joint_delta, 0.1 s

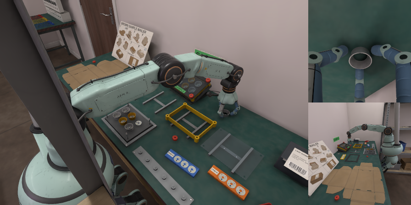R joints 16 66 38 -2 62 -16, 657 -213 18, 6 -9 -99, 100 2 6, 49, tips 0 -32 146, 28 16 147, -28 16 147. Torso joints 227. Base. Camera -67 -494 694, 48 59 -65, 75 -66 -4

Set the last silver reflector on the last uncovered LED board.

R500500500500500500491t500504500i495497500m504498500 B500500500
